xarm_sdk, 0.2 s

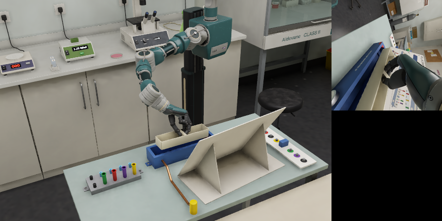R 490 -594 115, 52 -11 -84, 21 98 0, 8, tips 15 34 124, 24 56 126, 6 58 124, -10 43 56, -22 41 51. Base. Camera 1492 -1436 968, -70 52 -49, 62 79 -4
arm.set_servo_cartesian([490.5, -594.2, 114.8, -179.8, 32.5, 168.2])
arm.set_gripper_position(69)
arm.move_thumb(15.1, 34.2, 123.9)
arm.move_index(24.0, 56.3, 125.8)
arm.move_middle(5.8, 57.9, 124.5)
arm.move_ring(-9.9, 42.6, 55.8)
arm.move_little(-21.7, 41.4, 51.0)
base.move(0.0, 0.0, 0.0)

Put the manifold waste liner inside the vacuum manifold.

arm.set_servo_cartesian([487.4, -592.8, 108.7, -182.1, 31.7, 165.4])
arm.set_gripper_position(0)
arm.move_thumb(16.4, 43.5, 121.2)
arm.move_index(22.5, 48.9, 122.7)
arm.move_middle(6.2, 53.9, 122.5)
arm.move_ring(-10.0, 42.9, 55.7)
arm.move_little(-21.1, 40.6, 51.7)
base.move(0.0, -0.1, 0.0)
